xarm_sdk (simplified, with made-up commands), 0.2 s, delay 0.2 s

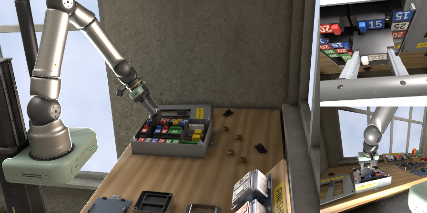R 345 329 129, 57 0 -82, 0 100 0, 49. Camera 779 -1079 703, -26 90 -36, 97 25 -7
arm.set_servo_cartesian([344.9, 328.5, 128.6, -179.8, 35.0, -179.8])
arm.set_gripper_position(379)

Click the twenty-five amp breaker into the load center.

arm.set_servo_cartesian([344.7, 328.6, 92.3, -179.8, 35.5, -180.3])
arm.set_gripper_position(302)
